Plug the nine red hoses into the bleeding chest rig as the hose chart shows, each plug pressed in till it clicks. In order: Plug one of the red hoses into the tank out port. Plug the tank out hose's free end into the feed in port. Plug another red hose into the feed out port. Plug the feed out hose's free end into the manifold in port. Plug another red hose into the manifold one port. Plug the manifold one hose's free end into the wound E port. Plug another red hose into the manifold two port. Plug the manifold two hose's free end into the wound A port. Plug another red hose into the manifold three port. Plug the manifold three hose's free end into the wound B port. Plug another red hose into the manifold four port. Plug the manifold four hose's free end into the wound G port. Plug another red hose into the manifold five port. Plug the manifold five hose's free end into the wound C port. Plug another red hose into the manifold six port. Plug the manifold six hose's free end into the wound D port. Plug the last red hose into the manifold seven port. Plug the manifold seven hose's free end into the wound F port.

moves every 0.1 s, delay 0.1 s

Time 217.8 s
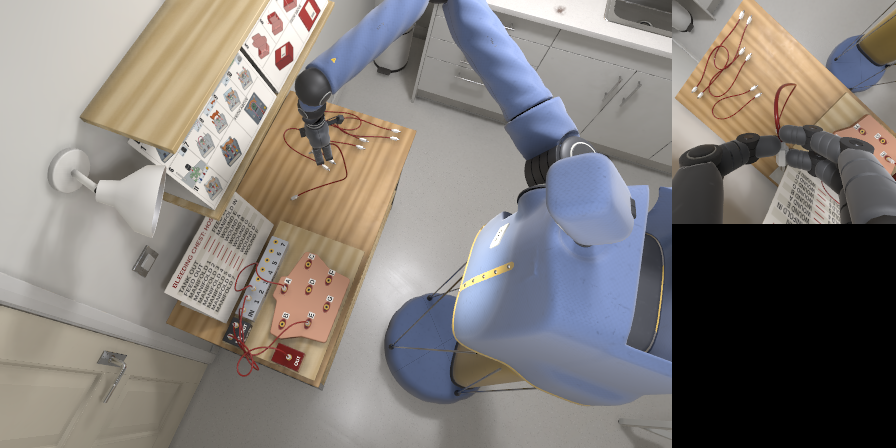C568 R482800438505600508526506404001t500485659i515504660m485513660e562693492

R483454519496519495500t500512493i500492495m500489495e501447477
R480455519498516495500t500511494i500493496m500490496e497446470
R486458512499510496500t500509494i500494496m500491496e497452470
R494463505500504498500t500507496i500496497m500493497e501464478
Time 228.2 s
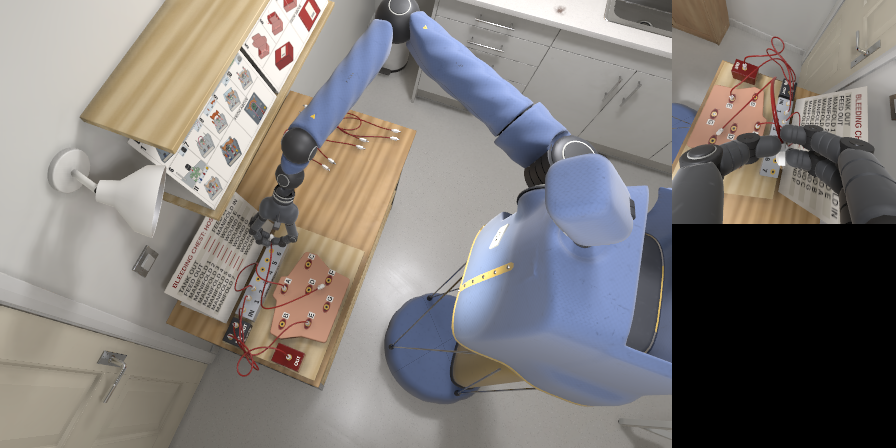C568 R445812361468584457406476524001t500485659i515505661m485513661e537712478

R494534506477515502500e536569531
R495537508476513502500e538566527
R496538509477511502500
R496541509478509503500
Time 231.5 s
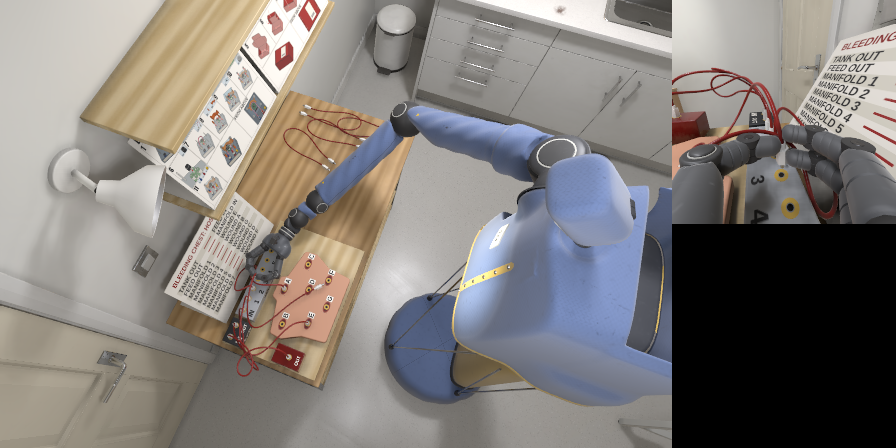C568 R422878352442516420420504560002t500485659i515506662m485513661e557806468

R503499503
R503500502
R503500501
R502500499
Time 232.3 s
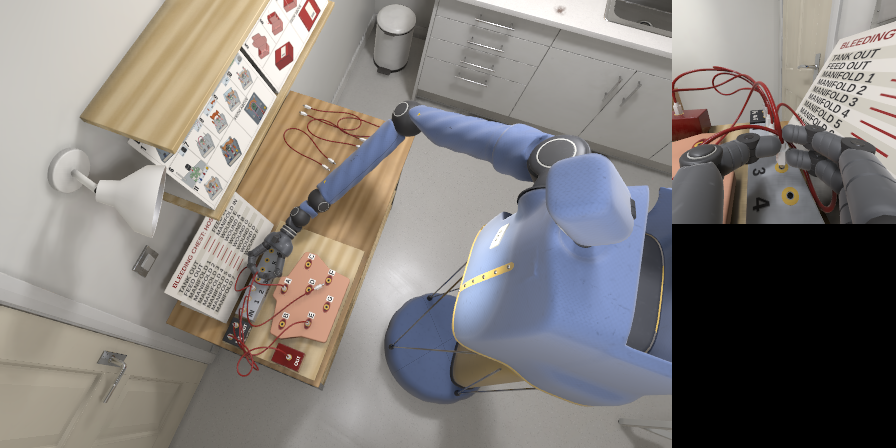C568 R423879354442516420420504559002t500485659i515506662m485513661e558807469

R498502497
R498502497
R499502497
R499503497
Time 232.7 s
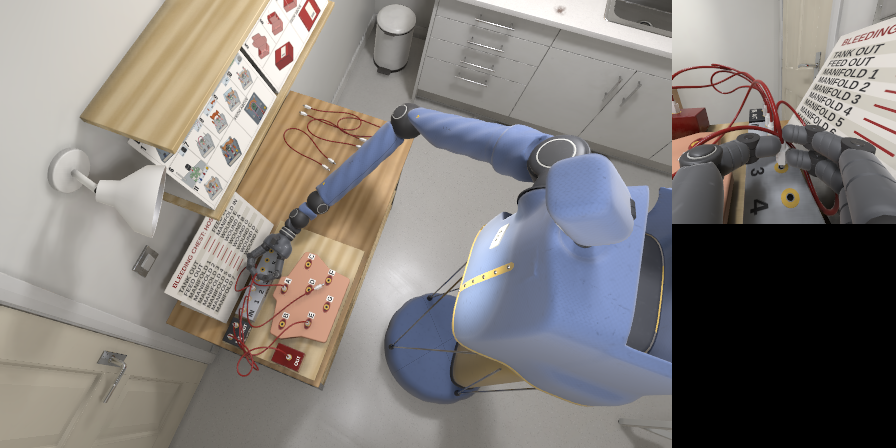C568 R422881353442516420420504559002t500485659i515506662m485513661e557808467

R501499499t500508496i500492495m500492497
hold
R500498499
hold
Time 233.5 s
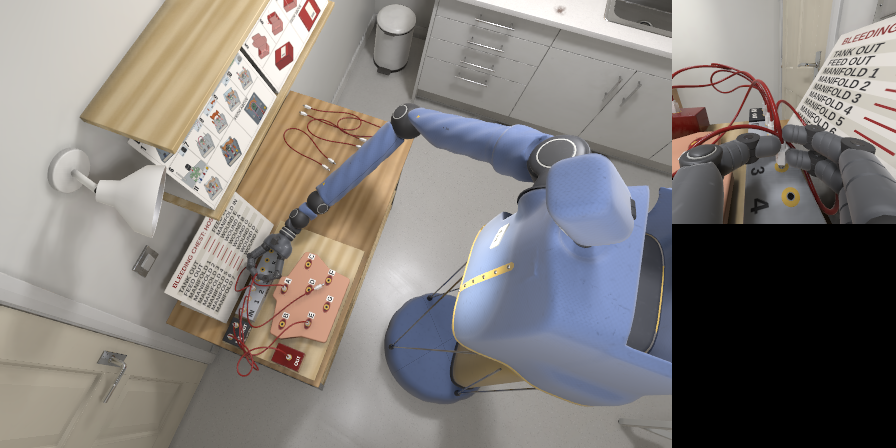C568 R423881353442516420420504559002t500485659i515506662m485513661e557808467

R500506499t500512493i500489492m500489494
R500507499t500513492i500488492m500488494
R500507499
R500508499
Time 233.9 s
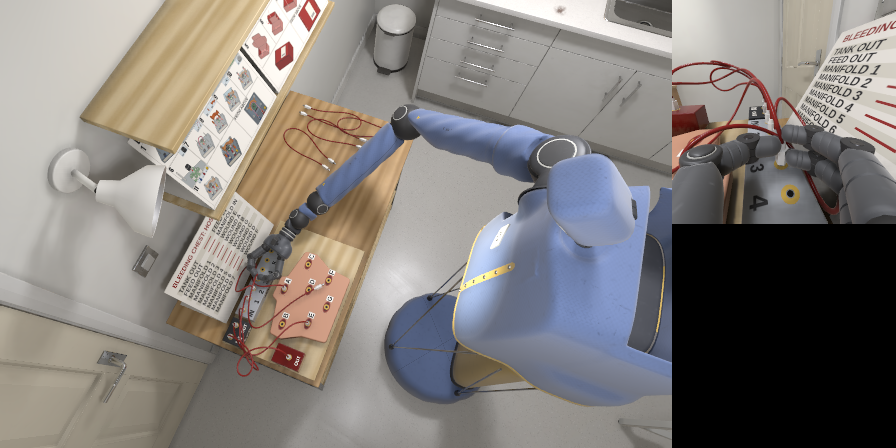C568 R422882353442517420420504559001t500485659i515505662m485513660e557808467

R500509499
R500509500
R501510500
R501508500
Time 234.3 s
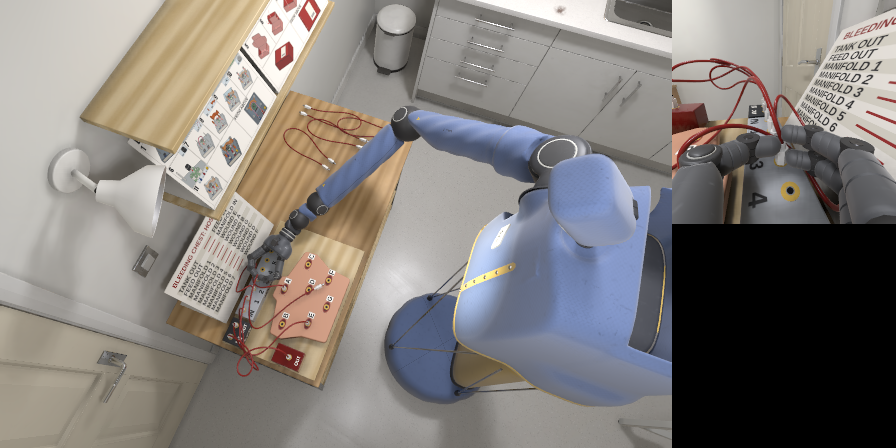C568 R422883353442517420420504559001t500485659i515505662m485513660e557809466

R501509500
R501510500500500499500
hold
hold
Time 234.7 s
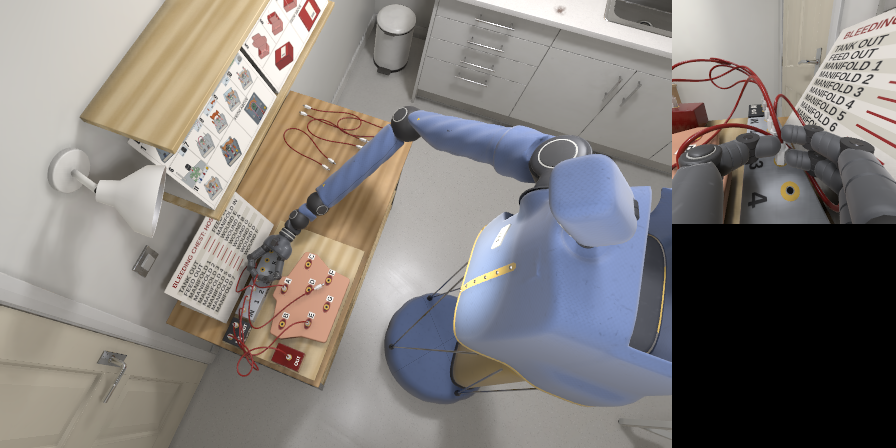C568 R422883353442517420420504559001t500485659i515505662m485512660e556809466

R501511500
hold
hold
R502499499500500500500t500511494i500493494m500491496
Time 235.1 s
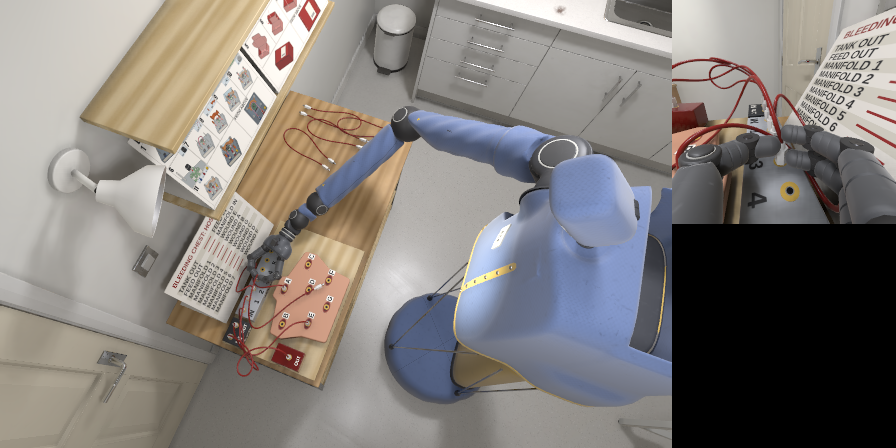C568 R422883353442517420420504559001t500485659i515505662m485512660e556809465

R503498499t500500499i500506497m500502499
Rt500487499i500519498m500514499
R503500499t500482501i500519498m500519500
Rt500483502i500520500m500519501
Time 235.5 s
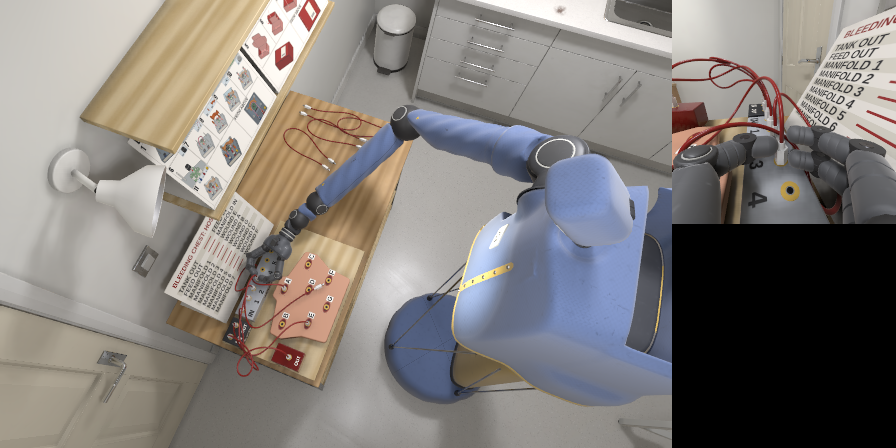C568 R422884353442518420420504559017t500478658i515516660m485519659e557809467

Rt500492501m500514500
R502497501i500506500m500506500
R505495505t500501500m500499500
R511490514t500501499
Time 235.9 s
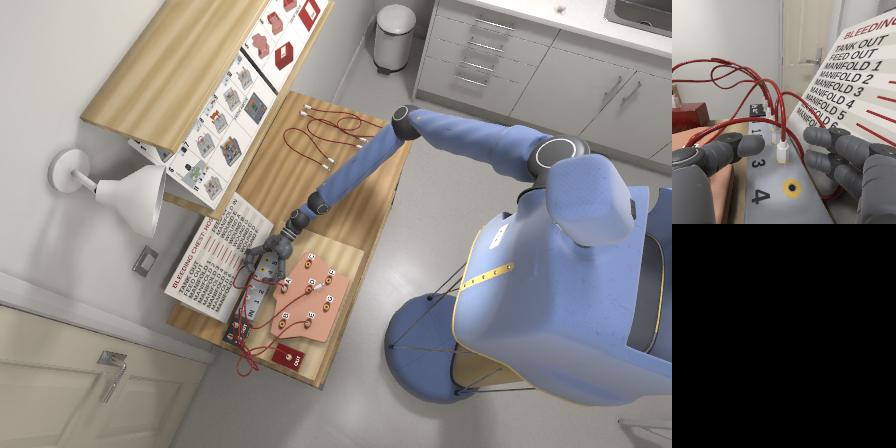C568 R423883353442517420420504559044t500466659i515531660m485535660e558809467

R518486523m500497500e517488523
R526485534500500500500e524484530
R532485541e532482533
R534482544e535480534
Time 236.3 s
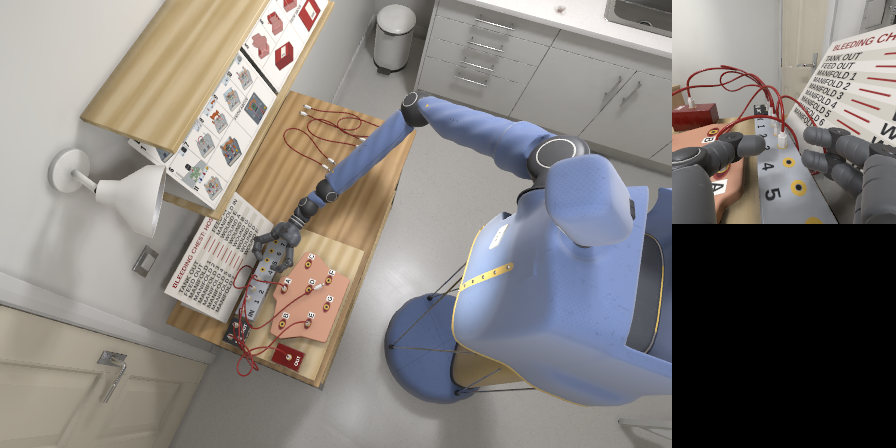C568 R431878364441518421420504560042t500467659i515531660m485532660e566804477

R532478538501500500500e534478532
R521475512505504499500e523479524
R509473484509509497500e508483514
R503477465511511497500e496490504
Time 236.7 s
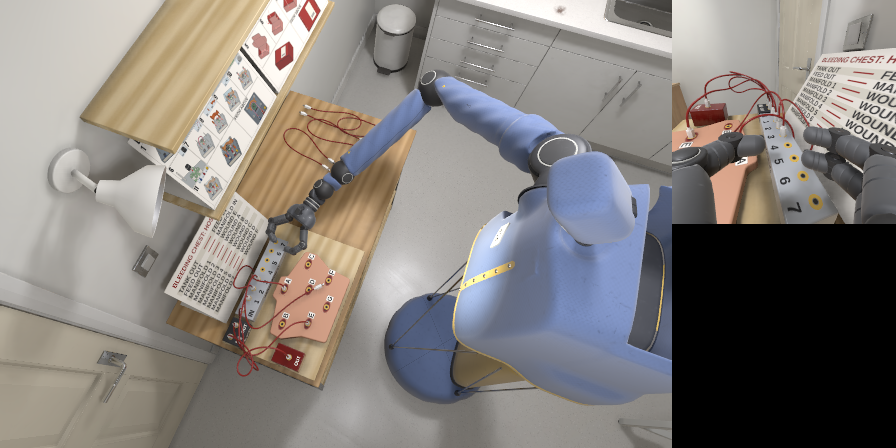C568 R443868377438522425423501564042t500467659i515531660m485532660e579795491

R501482459512512498500e489497496
R501485459512512498500e483502490
R503487460512512498500e480505487
R506488460512512498500e476508482
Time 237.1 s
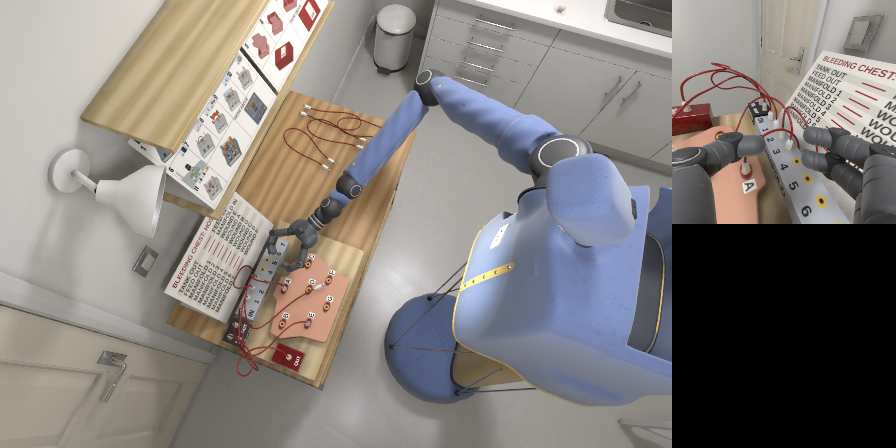C568 R444861361427536443436492576042t500467659i515531660m485532660e575793490

R507489460512513497500
R509491461513513497500
R512492461513513497500e468515469
R515493462512513496500e465515464
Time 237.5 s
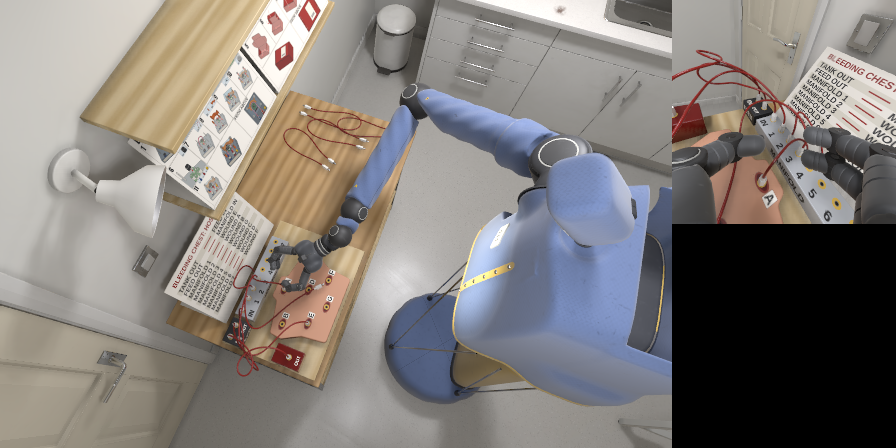C568 R447858345420548465451479584042t500467659i515531660m485532660e564798480

R518495463513513495500e466517460
R524497465513514494500e470523455
R528498469512514493500e480532452
R529500478510512492500
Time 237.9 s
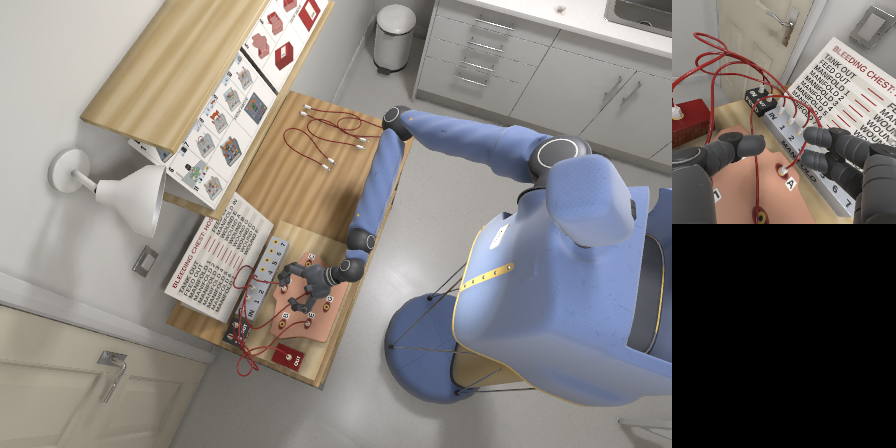C568 R456856331419558490465467588042t500467659i515531660m485532660e549805463

R527503487508511491500
R526506492506510491500e525553463
R524506496504509490500e523541469
R520508503502508489500e531540472
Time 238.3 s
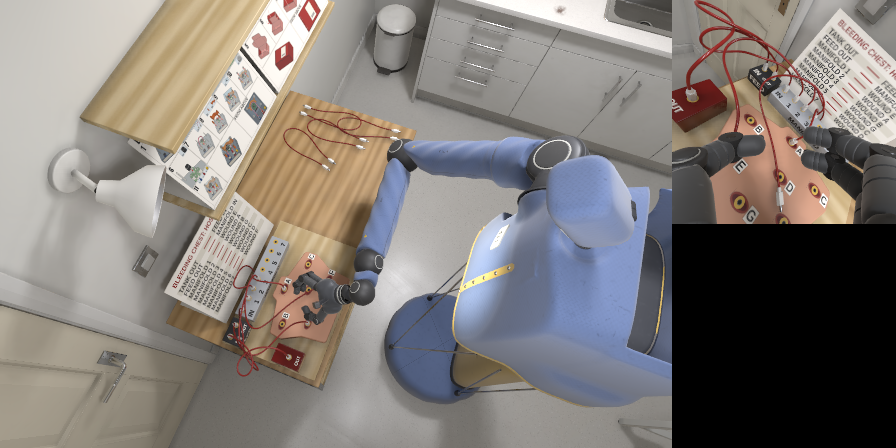C568 R466857327426567506473462588042t500467659i515531660m485532660e555827445

R518510507501507488500e534538474
R516510511500507488500e529531477
R511510515498507486500e532532472
R506511519497507485500e537535464
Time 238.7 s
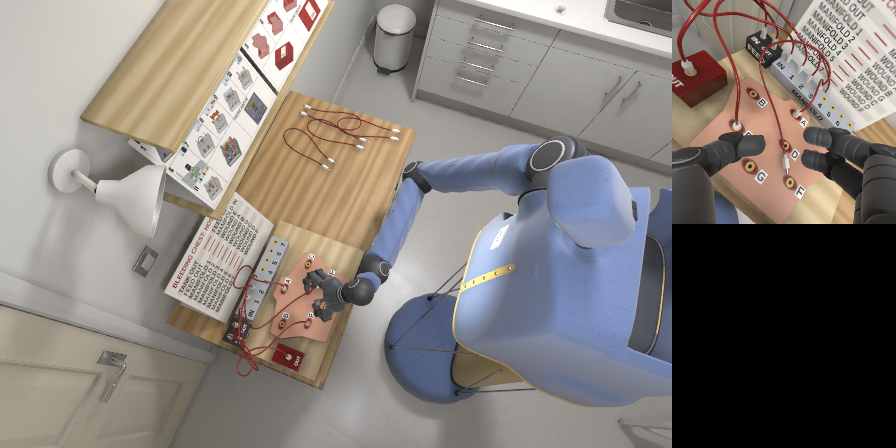C568 R476862332444581514475467591042t500467659i515531660m485532660e570844433

R502512522496507484500e536533455
R496513526495508481500e529529446
R493518527494508480500
R494528517495508482500
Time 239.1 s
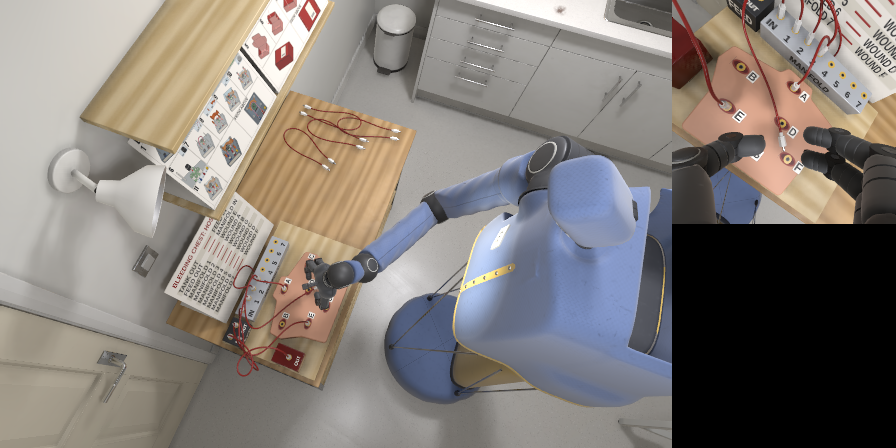C568 R477867341466593511477480595042t500467659i515531660m485532660e586859412

R497535506498507486500
R498536501500504493500
R499532500
R501521499
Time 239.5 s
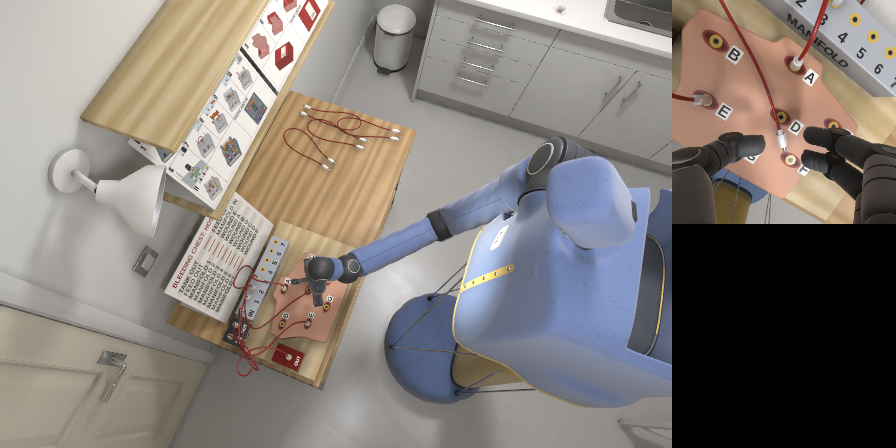C568 R475883346488599507482491598042t500467659i515531660m485532660e590864396

R501510499
R500503499
hold
hold
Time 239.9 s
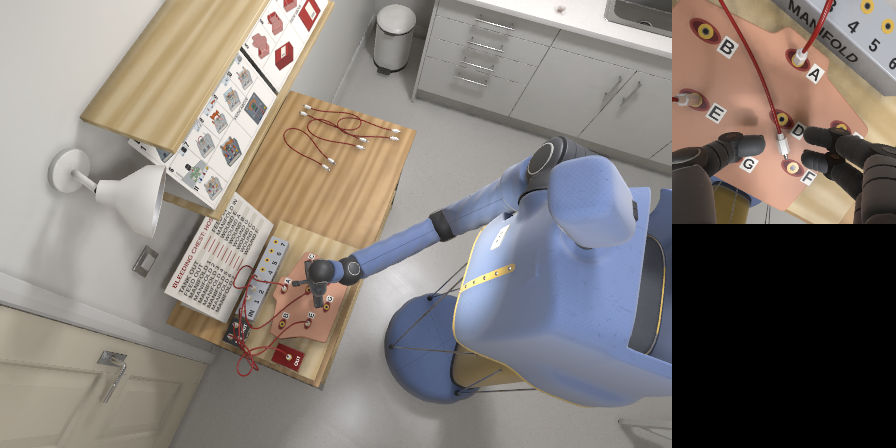C568 R476887346487599508482490598042t500467659i515531660m485532660e592864396

hold
R500503499501497500500t500505500i500495500m500495500
R500508498501494500500
R500511498501494500500t500505500i500495500
R500513498501495500500t500503500i500495500m500495500
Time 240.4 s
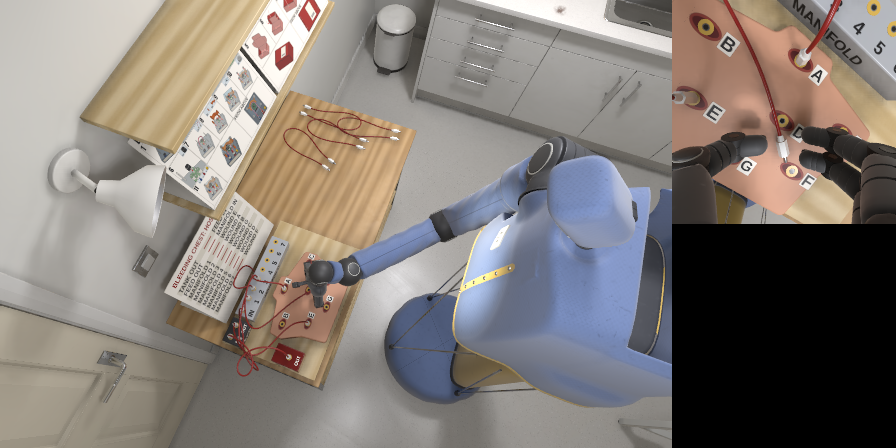C568 R475888346487599508479489597037t500469659i515529660m485529660e593865396

R500511499t500502500i500495500
R501509499t500502500i500495500m500496500
R501505499t500503500i500495500m500496500
R501502498t500504500i500495500m500496500
